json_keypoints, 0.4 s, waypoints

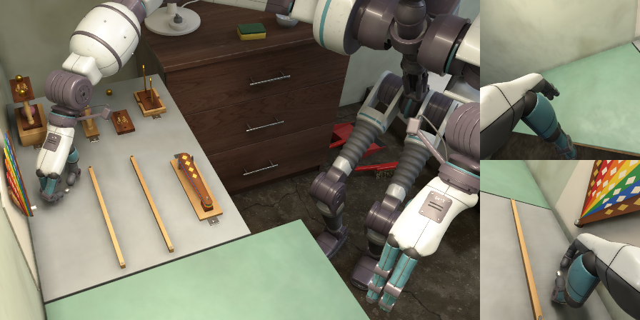R 889 -494 4, 0 -1 -100, 96 29 0, 13, tips 24 35 134, 26 82 135, 9 54 92. L 772 273 250, 0 0 -100, -100 0 0, 119, tips 22 14 152, 30 -130 154, 6 -130 154. Base. Camera 1324 327 920, -60 -41 -68, -60 80 5
{"right": {"points": [888.8, -493.3, 124.4, 873.4, -498.9, 4.4, 904.9, -489.4, 4.4], "thumb": [24.0, 34.7, 133.6], "index": [25.7, 81.8, 135.4], "middle": [8.7, 54.1, 92.4]}, "left": {"points": [772.4, 272.9, 370.2, 702.9, 272.9, 250.2, 841.9, 272.9, 250.1], "thumb": [21.5, 13.6, 151.9], "index": [29.9, -129.6, 153.6], "middle": [5.8, -130.1, 154.5]}, "base": [0.0, 0.0, 0.000]}

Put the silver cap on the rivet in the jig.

{"right": {"points": [888.7, -493.5, 117.3, 874.9, -498.6, -2.7, 903.3, -489.9, -2.7], "thumb": [24.0, 37.7, 132.6], "index": [25.8, 78.5, 135.0], "middle": [8.7, 54.1, 92.5]}, "left": {"points": [772.2, 272.9, 370.3, 702.7, 272.9, 250.3, 841.7, 272.9, 250.3]}, "base": [-0.1, -0.2, 0.000]}
